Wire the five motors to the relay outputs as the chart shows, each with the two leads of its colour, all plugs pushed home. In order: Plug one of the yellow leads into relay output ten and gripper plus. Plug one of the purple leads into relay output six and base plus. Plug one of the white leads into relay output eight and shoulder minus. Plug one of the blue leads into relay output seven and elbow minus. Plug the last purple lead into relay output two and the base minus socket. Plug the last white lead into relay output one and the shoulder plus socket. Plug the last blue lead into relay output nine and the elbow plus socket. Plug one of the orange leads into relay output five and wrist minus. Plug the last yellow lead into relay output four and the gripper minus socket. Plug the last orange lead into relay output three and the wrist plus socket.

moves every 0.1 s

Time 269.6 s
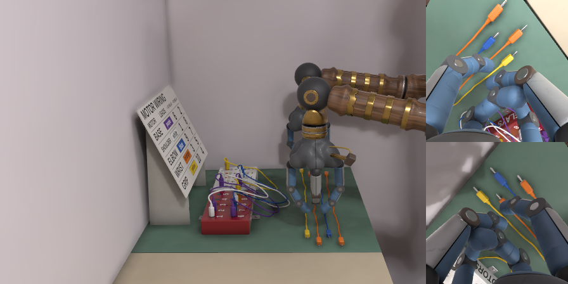C515 R570632698503595530488530405000t500508665i520500679m500475613r480500679e671572661 L556631581500600501487501401000t500490662i520500679m500525613r480501679e654572544

R530512513502499499500 L527512493499502500500
R518507507 L517507496t500497496e516499502
R507503503 L507503498
hold
Lt500498498
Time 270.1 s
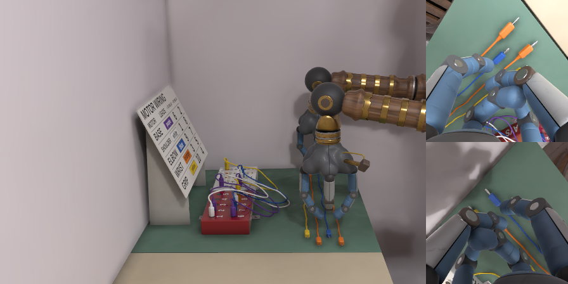C515 R579635702504595531489532406000t500508665i520500679m500475613r480500679e679571662 L564635579500600500485500401000t500489660i520500679m500525613r480501679e662572544

hold
hold
R502511506t500502498 L501513500500498500500t500498497
R502522513 L501525500500497500500
R501521509t500502498 L500523500500498500500t500499498
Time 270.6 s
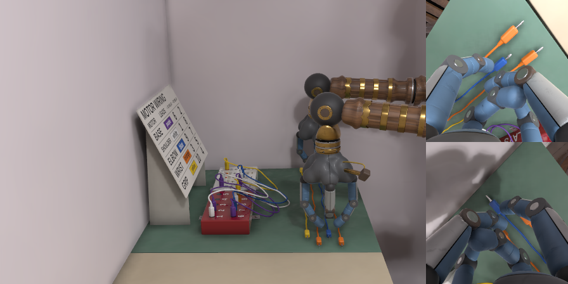C515 R579642705504595531489532406000t500508665i520500679m500475612r480500679e678572662 L564642579500600500488500401000t500488657i520500679m500525613r480501679e662572544

R500515502t500501498 L500515500500499500500t500499500
R501509500 L501509499
R502504499 L501504499t500500501
R502501499t500502498 L501501500t500500501
Rt500502498 L501500500t500500501
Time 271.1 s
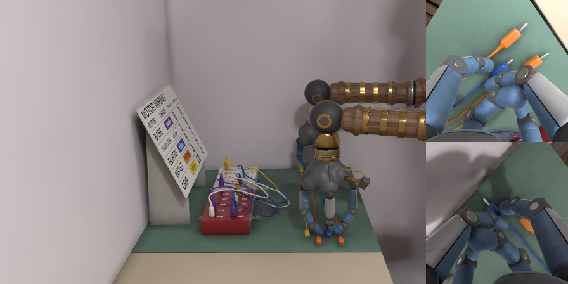C515 R579645706504595532489532406000t500509663i519500679m500475613r480500679e678572662 L564646580500600500488500401000t500489660i520500679m500525613r480500679e662572544

Rt500502498
Rt500502497i501501499 Lt500498497
Ri503501500 Lt500498497
Rt500502497i502501500
R500499500t500502497i501500500 L500500499t500498497
R499500500t500502498i499499500
Rt500501500 L500500500
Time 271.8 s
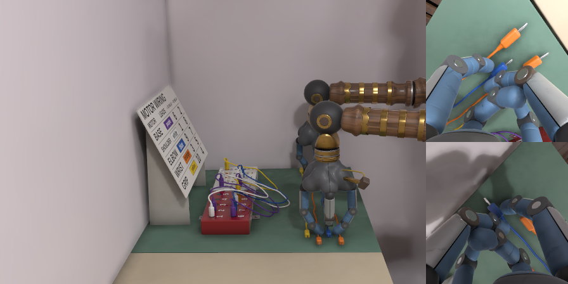C515 R579646706504595531489532406000t500512658i521500679m500475613r481500679e678572662 L564646579500600500488500401000t500488656i520500679m500525613r480500679e661572544

hold
Rt500500501i498500500r499501500 Lr500499500
Lt500499500
Rt500502498i498501501r498501501 Lt500492492i495500500r505499500
Rt500502498i500502501r498501501
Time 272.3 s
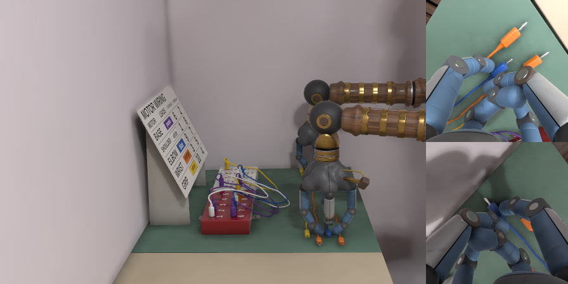C515 R579646706504595532489532406000t500511660i518500679m500475613r480500679e678572662 L564646580500600500488500401000t500486655i519500679m500525613r481500679e661572544

hold
Rt500502498i503502500 Lt500496496i495499499r505501499
Ri505502500r499500501 Lt500496498i495499499r506501498
Rt500502498 Lt500496497r506501498
Rt500501498i504501500r499499501 Lt500496495
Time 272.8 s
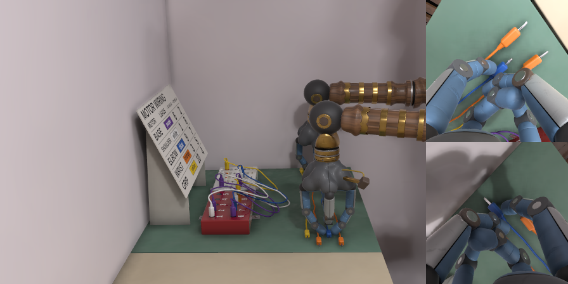C515 R579645706504595532489532406000t500512658i521501679m500475613r480500679e678572662 L564646580500600500488500401000t500484653i514500679m500524612r486500679e661572544

Ri502500500r499499500 Lt500497496
Ri500498501 Lt500497496
Rt500501500i496497500r499499500 Lt500496495i497500498
Ri495496500
Rt500500501r500501500
Rt500500501i498500500
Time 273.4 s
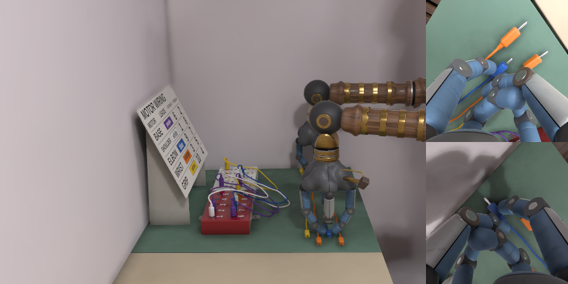C515 R579646706504595531489532406000t500512658i518497679m500475613r480499679e678572662 L563646580500600500488500401000t500483650i515500679m500524612r487500679e661572544

Rt500508493i495502499r505501500
Rt500508492i494502499
Rt500506494i493502498
Rt500503496i493501497
Rt500503496i491501495
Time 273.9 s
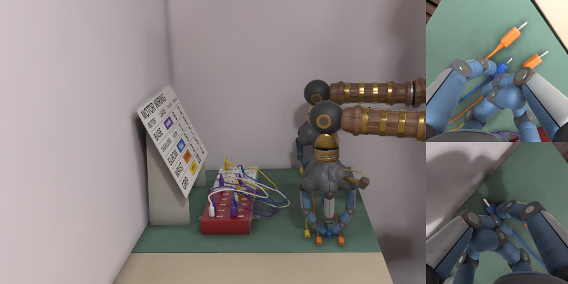C515 R579646706504595532489532406000t500516654i512500678m500476612r484499679e678572662 L564646580500600500488500401000t500483651i515500679m500524612r487500679e661572544

hold
Rt500504495i493501496
Ri494501497r502501499
Rt500504495i495500497
hold
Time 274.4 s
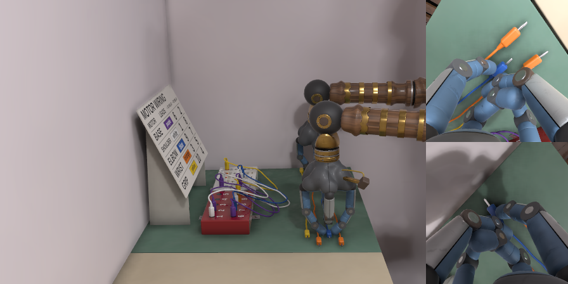C515 R579645706504595532489532406000t500518651i511500677m500476612r483500679e678572662 L564646580500600500488500401000t500483650i515500679m500524612r487500679e661572544

hold
Rt500503497i504501500r505500498
Rt500503498r505500499
Ri504501500
Rt500503498i505501500r502501499
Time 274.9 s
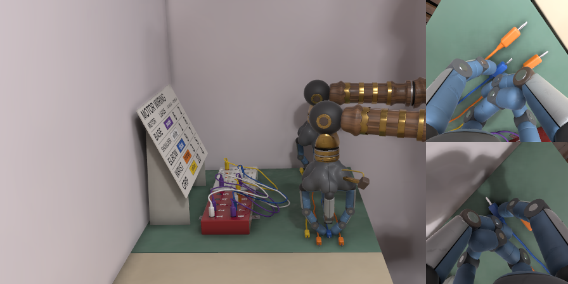C515 R579646706504595532489532406000t500517652i516501677m500476612r486499679e678572662 L564646580500600500488500401000t500483650i515500679m500524612r487500679e661572544

Rt500504497i505500500r499501500
Rt500504495i505499500r495501500
Rt500503496i505499500
Rt500503496i501499499r494500501
Rt500503495i500500499r494499502
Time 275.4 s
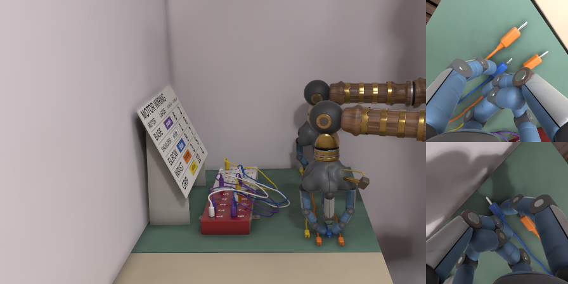C515 R579646706504595531489532406000t500517651i522500677m500476612r482500678e678572662 L564646580500600500488500401000t500483650i515500679m500524612r487500679e661572544

Rr497499502
Rt500504495r502499500
Rr505500499
Rt500503497r505500500
R500499499r505501500
R499499499t500503498r500501501
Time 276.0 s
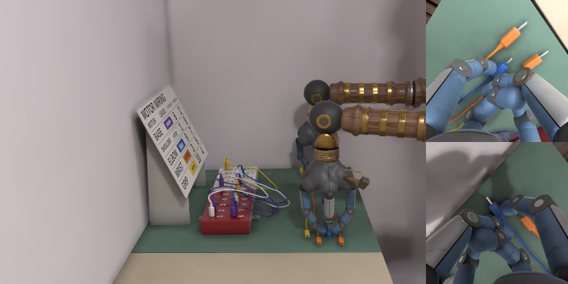C515 R579646706504595531489532406000t500517650i521500676m500476611r486499679e678572662 L564646580500600500488500401000t500483650i515500679m500524612r487500679e661572544

Rt500503498r497501501
Rt500503498r495501500
hold
Rt500504495r495501500
Rr498500501
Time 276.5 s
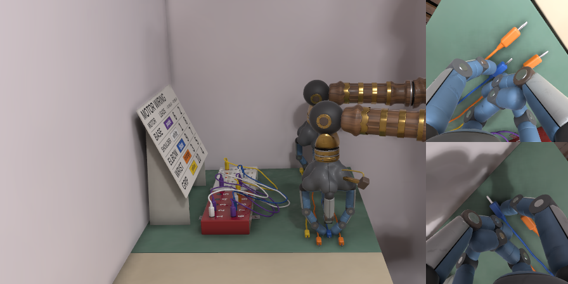C515 R578646706504595531489532406000t500517651i521500676m500476612r482500679e677572662 L564646580500600500488500401000t500483651i515500679m500525612r487500679e661572544

R502499499
R503500499t500503495r504499499
Rr505499499
hold
Rt500503497r502500501
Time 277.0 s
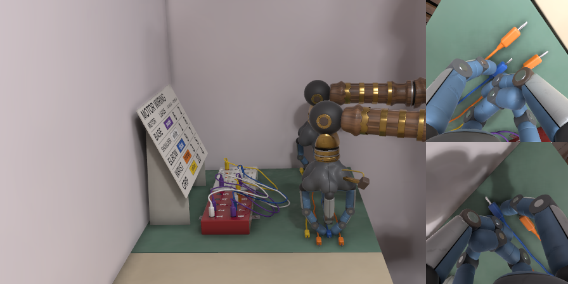C515 R579646705504595531489532406000t500518648i521500676m500476611r486499678e678572662 L564646580500600500488500401000t500483650i515500679m500524612r487500679e661572544

Rr499500502
Rt500503498i495500500r499501501
Rt500503498r510501495
Rt500503499r510502495
Ri495500500
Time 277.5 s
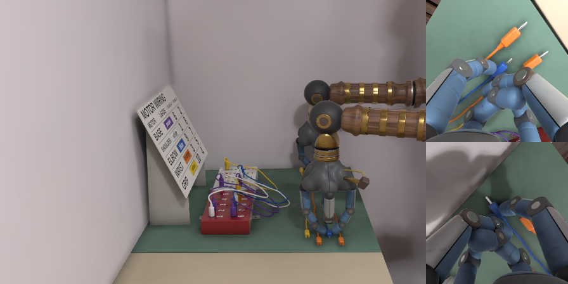C515 R579646705504595531489532406000t500517652i519500677m500475611r491500677e678572662 L564646580500600500488500401000t500483650i515500679m500524612r487500679e661572544

Rt500503499i495500500r506501496
Rt500504497i495500500
Rt500504496
Rt500503496i495500500
hold
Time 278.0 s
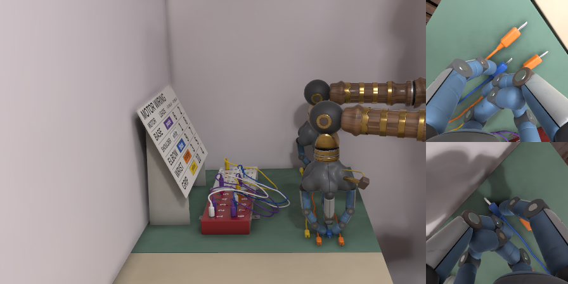C515 R579645705504595532489532406000t500517651i518500680m500476612r491500676e678572662 L564646580500600500488500401000t500483650i515500679m500524612r487500679e661572544

Rt500503496
R501501500
hold
hold
Rt500503496i504500500r496500500
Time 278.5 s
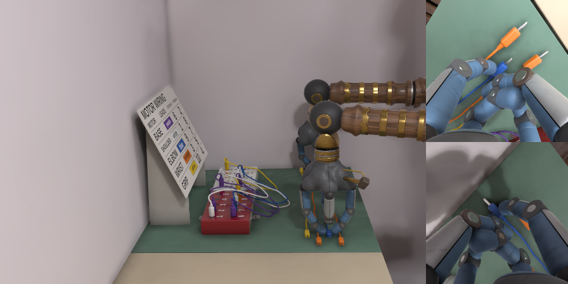C515 R579645705504595531489532406000t500517651i518500680m500476611r491500676e678572662 L564646580500600500488500401000t500483650i515500679m500524612r487500679e661572544

Rt500503497
Rr496500500
Rt500503498i504500501r495500500
Rt500503498
Rt500503498r495500500
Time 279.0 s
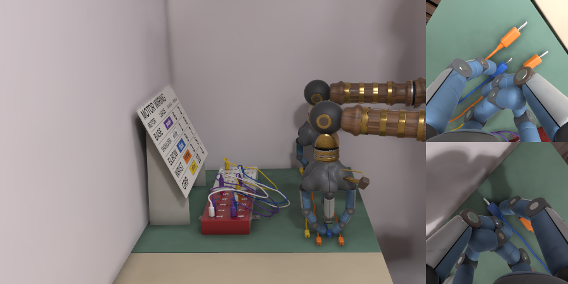C515 R579646705504595531489532406000t500517652i519499679m500476611r485500676e678572662 L564646580500600500488500401000t500483651i515500679m500525611r487500679e661572544

Rr496500500
Rt500504495
Rt500503496i504501501
Rt500503495
Rt500503495i504500500
Rt500504495
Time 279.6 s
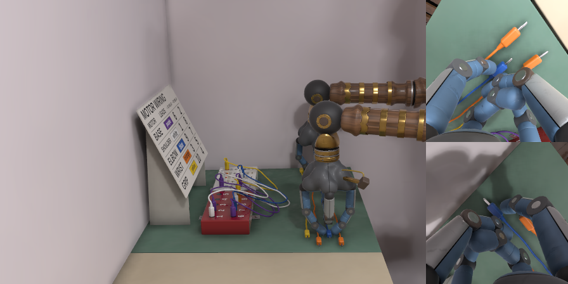C515 R579646705504595531489532406000t500518649i522499679m500476611r481500676e678572662 L564646580500600500488500401000t500483650i515500679m500524612r487500679e661572544

hold
R502499499i503500501
R503499499t500503497i503500500
Rt500503498
Ri503500500
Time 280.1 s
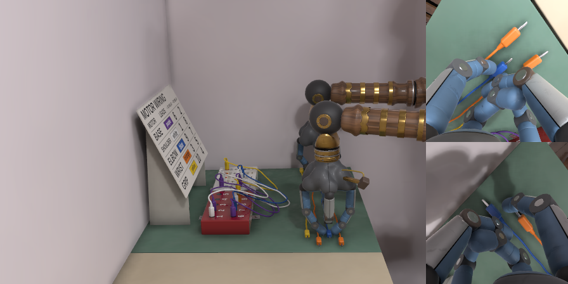C515 R580646705504595531489532406000t500518650i525499679m500476611r481500676e679571662 L564646580500600500488500401000t500483650i515500679m500524612r487500679e661572544

Rt500503498r500500501
Rt500503498
Rt500503498r500500501
R500499500r500500501
R499500501t500504496
R499500500t500503496r500500501
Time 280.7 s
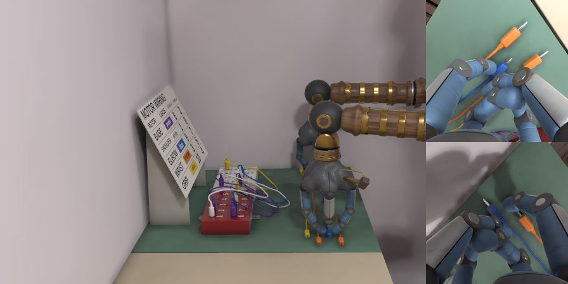C515 R579646706504595531489532406000t500517652i526499679m500476612r480500678e678572662 L564646580500600500488500401000t500483650i515500679m500524612r487500679e661572544

Rt500503496
Rt500503496i502500500
Rt500504495
Ri495501500r505500499
Ri495501500r505500500
Rt500503497i495502500
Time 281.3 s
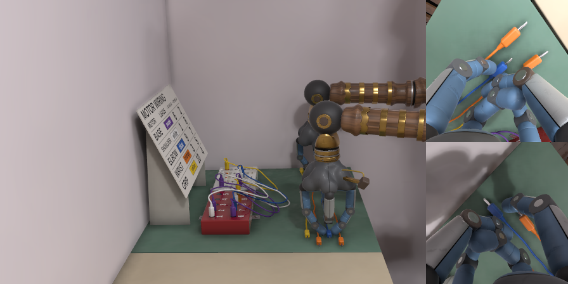C515 R579646705504595531489532406000t500518650i524499679m500476611r484500678e678572662 L564646580500600500488500401000t500483650i515500679m500524612r487500679e661572544

Ri495502500r505500499
Rt500503498i495503500r507500498
Rt500503498i495503500r507500497
Rt500503498i495502499r508500496
R500500500t500503498r508500495
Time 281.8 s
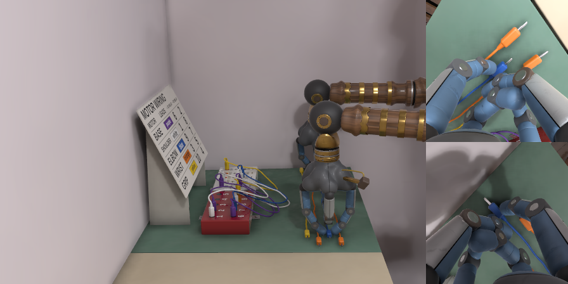C515 R579645705504595532489532406000t500517652i519501679m500476611r491500676e678572662 L564646580500600500488500401000t500483650i515500679m500524612r487500679e661572544

Ri495501500r509501495
Rt500504496i495500500r509501495
Rt500503496i495500499
Ri497500499r509502495
Rt500503496r509502494
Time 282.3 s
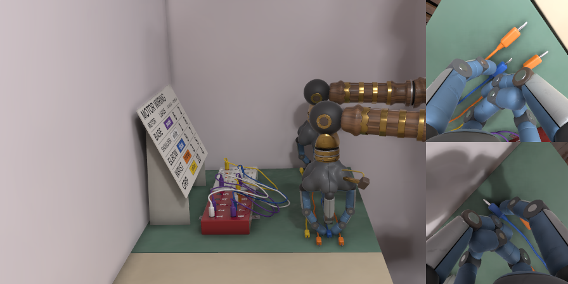C515 R579645705504595531489532406000t500517651i519501681m500476611r493501675e678572662 L564646580500600500488500401000t500483650i515500679m500524612r487500679e661572544

Rt500504495r509501494
Rr509500494
Rr509499494
Rt500503497i498500499r496500501
hold
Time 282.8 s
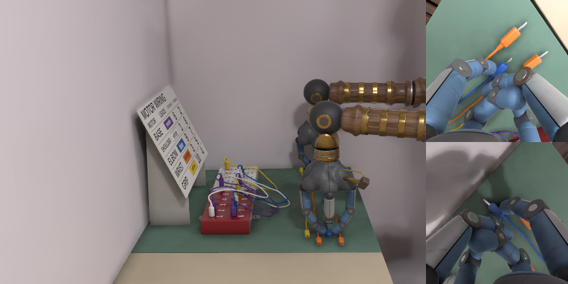C515 R579645705504595531489532406000t500518650i519500681m500476611r492500675e678572662 L564646580500600500488500401000t500483650i515500679m500525611r487500679e661572544

Rt500503498r496501501
Rr496502500
Rt500503498r496501500
Rt500503498i499501499r496501500
Rt500503497r495500500
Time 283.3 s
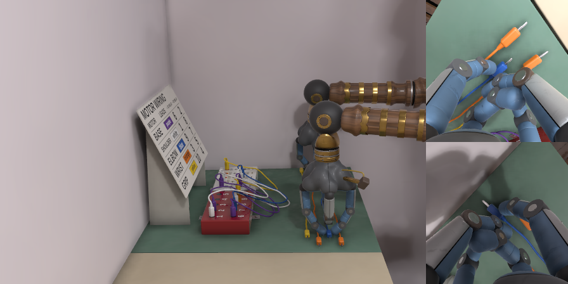C515 R579645706504595531489532406000t500517653i517500679m500476611r486502675e678572662 L564646580500600500488500401000t500483650i515500679m500524612r487500679e661572544

Rt500503496r494499502
Rr494499502
Rt500503496r496499502
Rt500503495
Rt500504495
hold
R502500499
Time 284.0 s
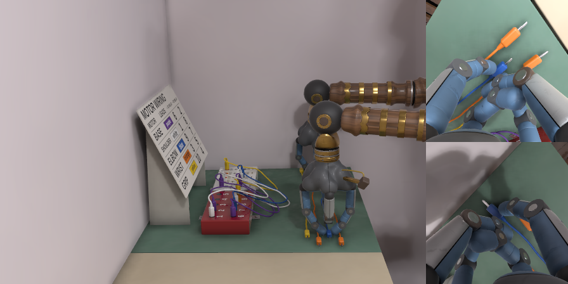C515 R579646706504595531489532406000t500518649i517500679m500476611r480501677e678572662 L564646580500600500488500401000t500483650i515500679m500524611r487500679e661572544

R503500499t500503497
R504499499
Rt500503498
Rt500503498
Rt500503498
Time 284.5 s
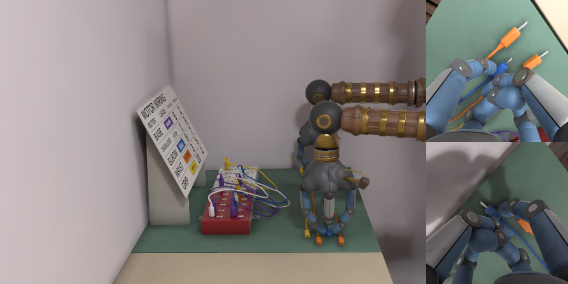C515 R580646705504595531489532406000t500517651i517501679m500475611r480501677e679571662 L564646580500600500488500401000t500483650i515500679m500524612r487500679e661572544

R500500500t500503498
R499500500
R497500500t500504495
R497500500t500503496
hold
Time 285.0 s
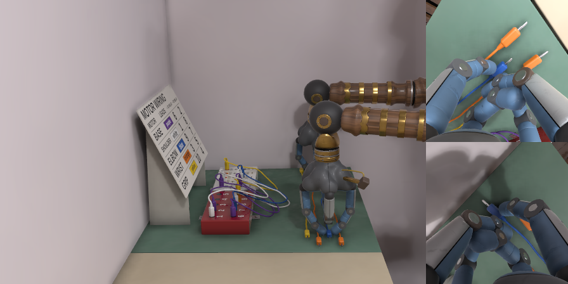C515 R579646705504595531489532406000t500517651i517501679m500476611r480501677e678572662 L564646580500600500488500401000t500483650i515500679m500524612r487500679e661572544

R500500500t500503495
hold
hold
Rt500503497
Ri495500500r505499500
Rt500503498i494499498
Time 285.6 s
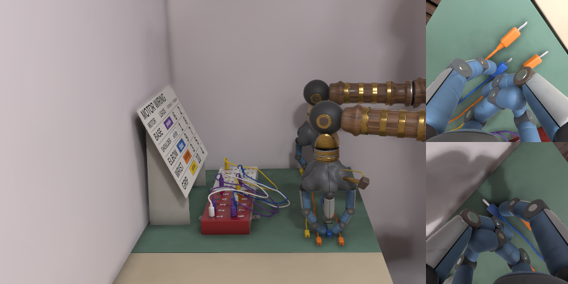C515 R578646706504595531489532406000t500518649i517501679m500476611r480501678e677572662 L564646580500600500488500401000t500483651i515500679m500525611r487500679e661572544

hold
Rt500503498r505500499
Rt500503499i497500499
Ri496500499r505500500
Ri495500498
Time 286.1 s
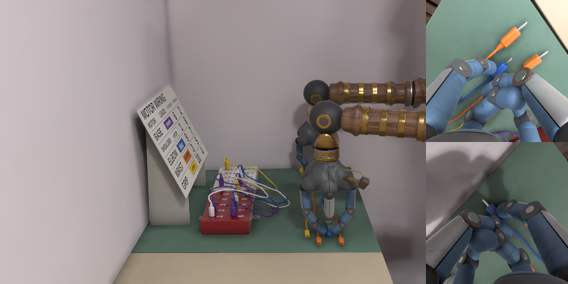C515 R578646706504595531489532406000t500517652i513500678m500476611r485500678e678572662 L564646580500600500488500401000t500483650i515500679m500524612r487500679e661572544

Rt500503496r505500499
Rr507500497
Rt500503496
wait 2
R501497500 L501497499
R500491500 L500491499
